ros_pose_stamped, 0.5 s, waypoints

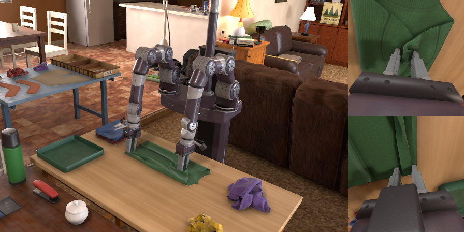R 438 -154 826, 15 0 -99, 99 -1 15, 28. L 409 161 829, 15 0 -99, 99 -2 15, 29. Base. Camera 1587 902 1711, -76 -52 -40, -58 81 5
right_pose: {position: {x: 0.4381, y: -0.1543, z: 0.8260}, orientation: {x: 0.708, y: 0.702, z: 0.055, w: 0.052}}
right_gripper: {position: 0.0285}
left_pose: {position: {x: 0.4087, y: 0.1609, z: 0.8285}, orientation: {x: 0.712, y: 0.697, z: 0.054, w: 0.055}}
left_gripper: {position: 0.0286}
base: {forward: 0.0000, left: 0.0000, turn_left: 0.000}

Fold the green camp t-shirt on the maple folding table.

right_pose: {position: {x: 0.3737, y: -0.1542, z: 0.8317}, orientation: {x: 0.711, y: 0.703, z: 0.000, w: 0.002}}
left_pose: {position: {x: 0.3304, y: 0.1618, z: 0.8333}, orientation: {x: 0.715, y: 0.699, z: 0.002, w: 0.004}}
